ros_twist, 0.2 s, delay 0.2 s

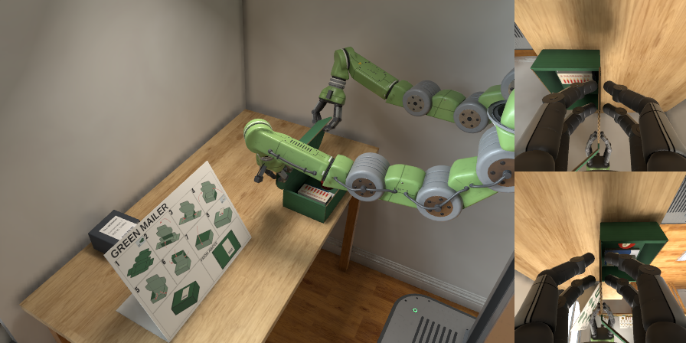R 657 -179 180, 2 50 -87, -100 1 -2, 13, tips 18 -15 146, 18 14 147, -18 14 147, -18 -15 146. L 660 140 180, 2 -50 -86, 100 -1 3, 8, tips 19 12 147, 18 -12 147, -18 -13 147, -18 12 147. Base. Camera 143 1067 1042, 42 -65 -63, -84 -54 -1

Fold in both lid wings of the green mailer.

right_twist: {linear: {x: 0.000, y: 0.000, z: 0.000}, angular: {x: 0.00, y: 0.00, z: 0.00}}
right_gripper: {position: 0.001}
right_thumb: {thumb_x: 0.000, thumb_y: 0.012, thumb_z: 0.002}
right_index: {index_x: 0.000, index_y: -0.014, index_z: 0.000}
right_middle: {middle_x: 0.000, middle_y: -0.014, middle_z: 0.000}
right_ring: {ring_x: 0.000, ring_y: 0.011, ring_z: 0.000}
left_twist: {linear: {x: 0.000, y: 0.000, z: 0.000}, angular: {x: 0.00, y: 0.00, z: 0.00}}
left_gripper: {position: 0.000}
left_thumb: {thumb_x: 0.000, thumb_y: -0.007, thumb_z: 0.000}
left_index: {index_x: 0.000, index_y: 0.012, index_z: -0.006}
left_middle: {middle_x: 0.000, middle_y: 0.011, middle_z: -0.004}
left_ring: {ring_x: 0.000, ring_y: -0.009, ring_z: 0.000}
cmd_vel: {linear: {x: 0.000, y: 0.000}, angular: {z: 0.00}}
